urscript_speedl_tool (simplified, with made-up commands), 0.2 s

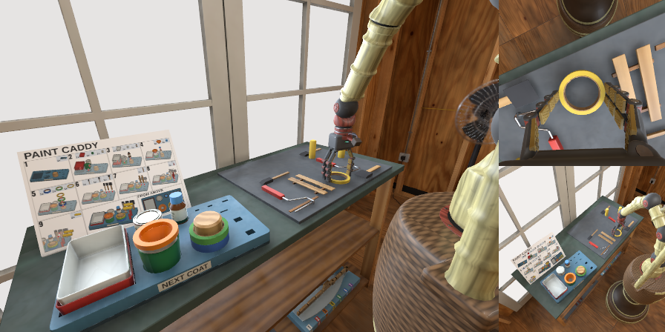R 351 399 844, 0 100 1, -95 0 -30, 95. Base. Camera 1278, -2 38 93, 100 4 0

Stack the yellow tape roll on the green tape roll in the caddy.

speedl(in_tool([0.047, 0.116, -0.120, 0.00, 0.00, 0.11]), a=5)
rq_move(75)
set_base([0.000, 0.000, 0.00])
